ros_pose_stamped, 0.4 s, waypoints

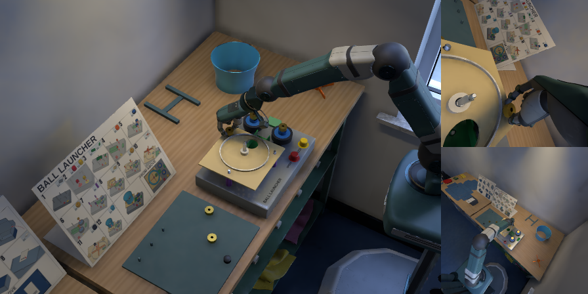R 680 62 971, 7 -20 -98, 93 36 0, 3, tips 3 33 125, 29 58 125, 6 44 71. Base. Camera 190 1210 2249, 28 -62 -74, -91 -42 0
pose: {position: {x: 0.6804, y: 0.0617, z: 0.9708}, orientation: {x: 0.562, y: 0.820, z: -0.061, w: 0.087}}
gripper: {position: 0.0034}
thumb: {thumb_x: 0.0026, thumb_y: 0.0326, thumb_z: 0.1247}
index: {index_x: 0.0288, index_y: 0.0581, index_z: 0.1253}
middle: {middle_x: 0.0060, middle_y: 0.0439, middle_z: 0.0706}
base: {forward: 0.0000, left: 0.0000, turn_left: 0.000}

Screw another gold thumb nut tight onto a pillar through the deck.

pose: {position: {x: 0.6802, y: 0.0621, z: 0.9705}, orientation: {x: 0.562, y: 0.820, z: -0.062, w: 0.087}}
gripper: {position: 0.0000}
thumb: {thumb_x: 0.0183, thumb_y: 0.0444, thumb_z: 0.1205}
index: {index_x: 0.0193, index_y: 0.0464, index_z: 0.1193}
middle: {middle_x: 0.0061, middle_y: 0.0439, middle_z: 0.0708}
base: {forward: -0.0001, left: 0.0000, turn_left: 0.000}
